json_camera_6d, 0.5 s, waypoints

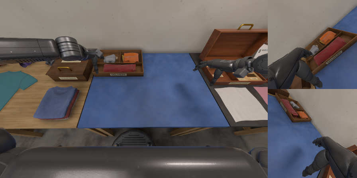R 394 -72 507, -4 48 88, -45 -79 42, 96, tips 15 -12 123, 21 105 124, 4 107 125, -13 107 122, -28 104 102. L -212 -154 554, 2 44 90, -11 89 -43, 96, tips 15 12 123, 21 -104 125, 4 -106 126, -13 -106 122, -28 -105 102. Base. Head 0 54. Camera 554, 0 -55 -84
{"right": {"position": [0.394, -0.072, 0.507], "rotation": [-0.894, 0.376, -0.244, -0.447, -0.792, 0.416], "gripper": 0.096, "thumb": [0.015, -0.012, 0.123], "index": [0.021, 0.105, 0.124], "middle": [0.004, 0.107, 0.125], "ring": [-0.013, 0.107, 0.122], "little": [-0.028, 0.104, 0.102]}, "left": {"position": [-0.212, -0.154, 0.554], "rotation": [0.993, 0.094, -0.067, -0.114, 0.894, -0.434], "gripper": 0.096, "thumb": [0.015, 0.012, 0.123], "index": [0.021, -0.104, 0.125], "middle": [0.004, -0.106, 0.126], "ring": [-0.013, -0.106, 0.122], "little": [-0.028, -0.105, 0.102]}, "base": [0.000, 0.000, 0.000], "head": [0.000, 0.951]}

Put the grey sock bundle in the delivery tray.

{"right": {"position": [0.393, -0.069, 0.493], "rotation": [-0.904, 0.359, -0.234, -0.427, -0.800, 0.421], "gripper": 0.096, "thumb": [0.015, -0.011, 0.123], "index": [0.021, 0.105, 0.124], "middle": [0.004, 0.106, 0.125], "ring": [-0.013, 0.107, 0.122], "little": [-0.028, 0.104, 0.103]}, "left": {"position": [-0.221, -0.097, 0.512], "rotation": [0.986, 0.136, -0.095, -0.164, 0.881, -0.444], "gripper": 0.096, "thumb": [0.015, 0.012, 0.124], "index": [0.021, -0.105, 0.124], "middle": [0.004, -0.106, 0.125], "ring": [-0.013, -0.107, 0.122], "little": [-0.028, -0.105, 0.102]}, "base": [0.000, 0.000, 0.000], "head": [0.000, 0.950]}
